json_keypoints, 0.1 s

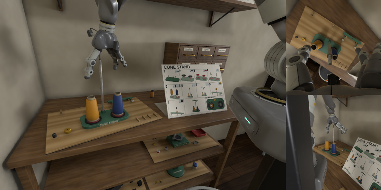R 697 -112 1028, 25 -14 -96, -27 -96 8, 145, tips 0 -85 176, 30 124 157, 0 84 178, -30 124 157. Base. Camera 347 447 1170, 24 -89 -38, -96 -28 5
{"arm": {"points": [667.4, -94.8, 1143.4, 719.0, -32.8, 1022.1, 674.6, -191.3, 1034.5], "thumb": [0.0, -84.6, 176.3], "index": [30.3, 124.4, 157.3], "middle": [0.0, 83.9, 177.8], "ring": [-30.3, 124.4, 157.3]}, "base": [0.0, 0.0, 0.000]}

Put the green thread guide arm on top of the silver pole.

{"arm": {"points": [652.9, -122.0, 1137.8, 680.3, -43.3, 1017.2, 685.2, -211.6, 1026.4], "thumb": [0.0, -87.8, 175.8], "index": [30.3, 123.9, 157.7], "middle": [0.0, 84.5, 177.6], "ring": [-30.3, 123.9, 157.7]}}
